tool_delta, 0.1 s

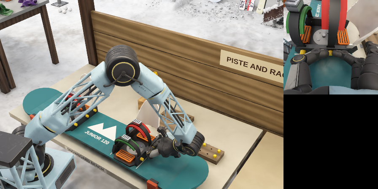R -18 1150 1183, -60 58 55, 65 -5 76, 7, tips 0 -17 157, 30 109 168, 0 13 161, -30 109 168. Base. Camera 1239, -4 58 81, 100 6 0

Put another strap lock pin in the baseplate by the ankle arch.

R500500500500500500496t500501500i500500500m500499500r500500500 B500500500
